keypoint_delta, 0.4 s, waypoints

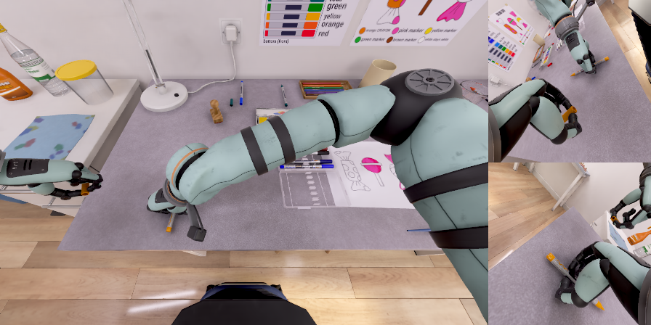R -164 389 113, 0 100 0, -100 0 5, 9, tips 14 24 90, 15 55 91, 5 36 63. L -318 314 134, 0 100 0, -87 0 -50, 2, tips 14 -28 90, 15 -47 91, 5 -38 53. Base. Head 0 33. Camera 386, 0 84 55, 100 0 0

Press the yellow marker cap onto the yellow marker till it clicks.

R500501500492500500509500499t500505500i500493500m500500500 L500500500504500502496500498t501494498i501506497m500500500 B500500500
